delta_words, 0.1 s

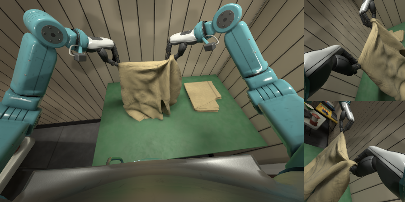R 88 269 431, -20 97 10, -85 -22 48, 0, tips 21 43 123, 23 60 128, 3 49 125. L -164 270 402, 14 98 17, -60 22 -77, 0, tips 24 -46 121, 23 -58 128, 5 -37 120. Base. Head -4 54. Camera 694, 0 81 58, 100 0 0

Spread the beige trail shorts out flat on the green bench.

R right 8 up 20 away 4 tipright 1t499526486i495466485m501490494 L left 8 up 20 away 2 tipleft 1t495481489i495533485 B500500500
